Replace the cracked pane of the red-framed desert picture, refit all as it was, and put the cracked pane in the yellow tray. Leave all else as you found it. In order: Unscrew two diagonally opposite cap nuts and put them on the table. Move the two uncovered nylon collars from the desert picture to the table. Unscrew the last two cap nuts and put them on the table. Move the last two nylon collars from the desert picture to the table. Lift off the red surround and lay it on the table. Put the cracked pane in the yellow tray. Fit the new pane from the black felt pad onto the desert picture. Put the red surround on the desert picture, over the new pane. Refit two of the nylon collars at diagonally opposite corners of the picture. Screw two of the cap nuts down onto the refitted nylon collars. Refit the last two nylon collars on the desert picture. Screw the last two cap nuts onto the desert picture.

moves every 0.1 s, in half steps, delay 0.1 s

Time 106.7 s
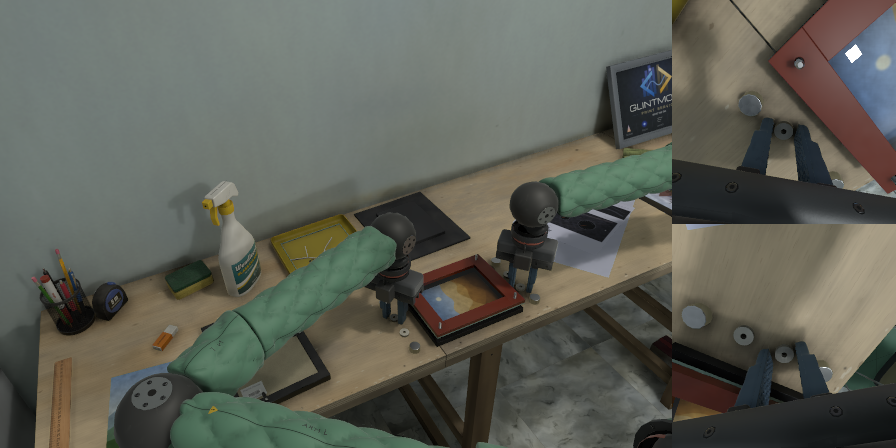C537 R581712459500600500589500455018e703657487 L511712443500600500584500446017e430649347

R502498499
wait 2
R502494499 L502494499
R502486499500498500500 L502486499
R502476499500490500500 L501474497501492502500
R501466497500480500500 L501464497501482502500
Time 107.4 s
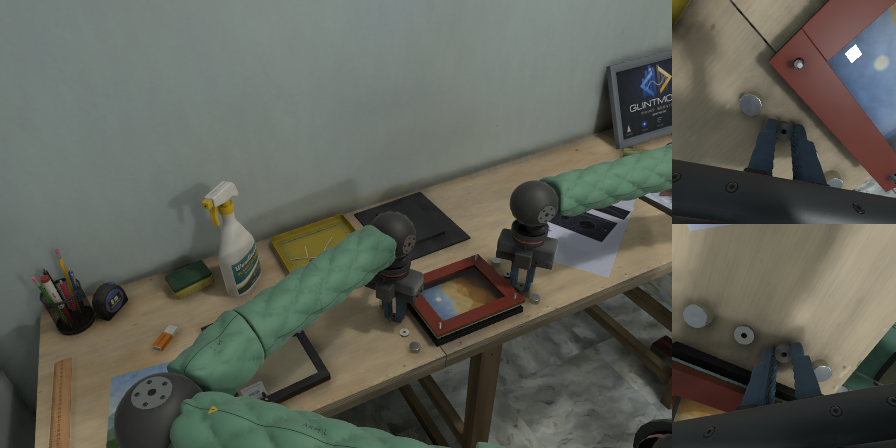C537 R581711460500600500589500455018e703656488 L511711443500600500584500445017e430649347

R501452497500466500500 L502452499500472500500
R500442496501456502500 L503444501500464500500e503474507
R495448487501452502500e489476505 L506448510500460500500
R489460472500452500500e473482507 L515458526500460500500
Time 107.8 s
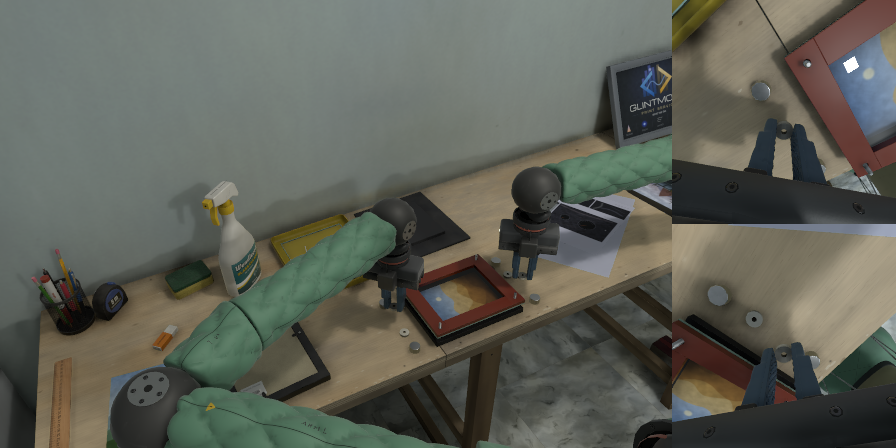C537 R581702459500600500597500476018e703652488 L511702443500600500593500462017e430644347

R472470449500450500500 L530470552500460500500
R462486429500452500500 L540486572500462500500
R468500438500462500500 L536498561500468500500
R481506458500474500500 L524504538502476499500
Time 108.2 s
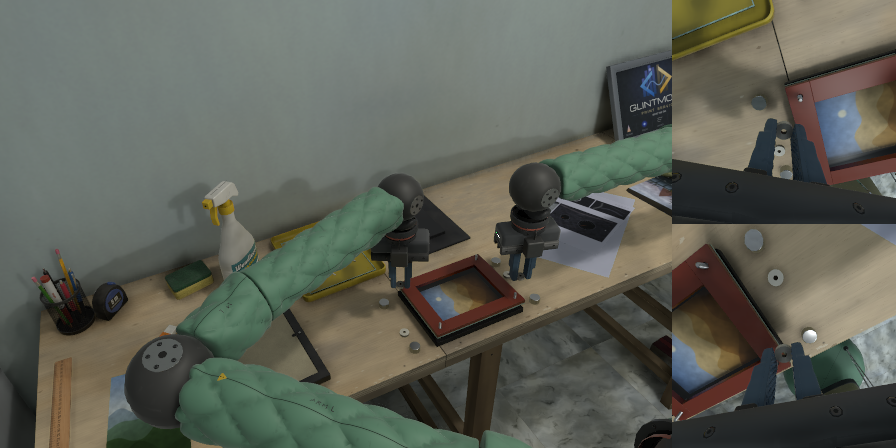C537 R574696448500600500599500516018e691649490 L517696455500600499600500493017e436640361

R493508477500486500500 L512506514
R499508492 L505508502
R502504499 L502504499
hold
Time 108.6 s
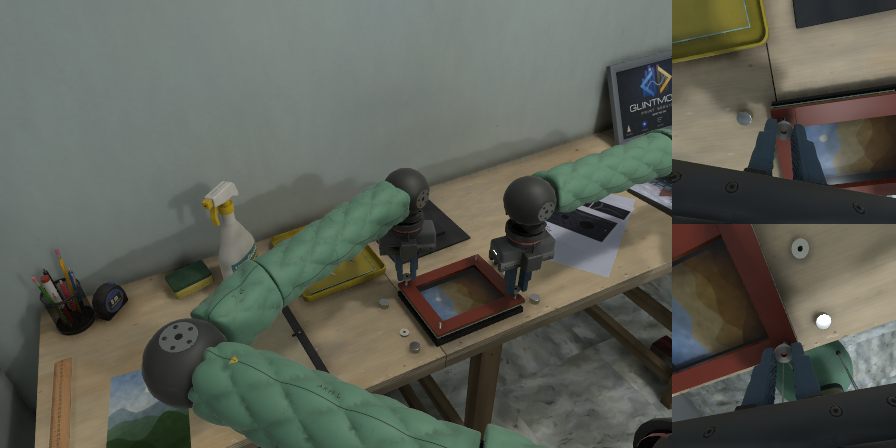C537 R573698444500600500597500525018e688650491 L519698458500600500600500501017e437641363

hold
hold
hold
R501498497 L501498497500498500500
R502502499 L501500497
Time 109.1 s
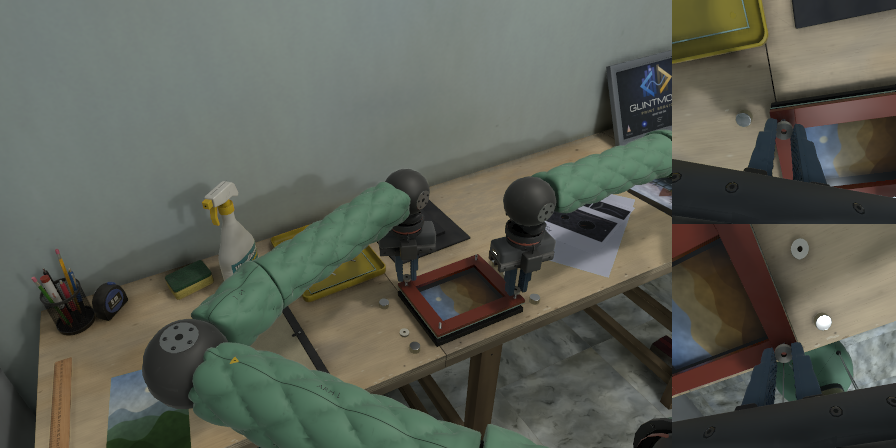C537 R573698444500600500597500524018e689650491 L519698459500600500600500501017e437641363

R502506499 L501504497
R502508499e500504500 L501508497
R501508497 L502510499
R502506499 L502510499
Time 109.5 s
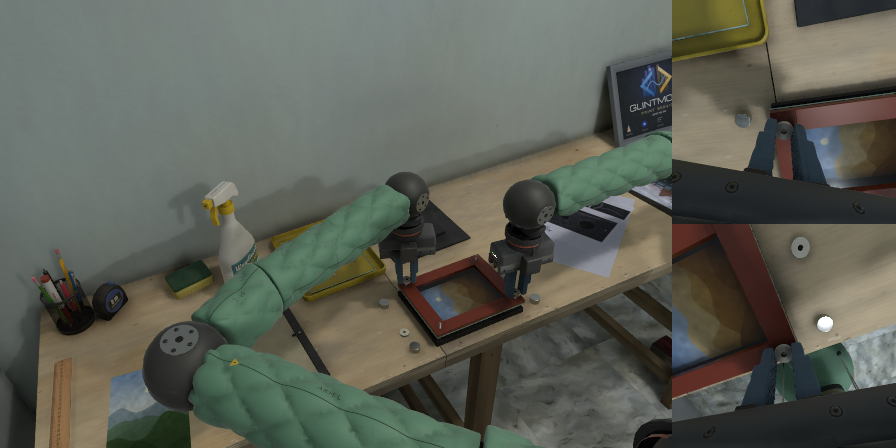C537 R573700444500600500597500524018e689650491 L519700458500600500600500502017e437642363

R502508499 L502510499
R502510499 L501510497
R501508497 L501508497
hold
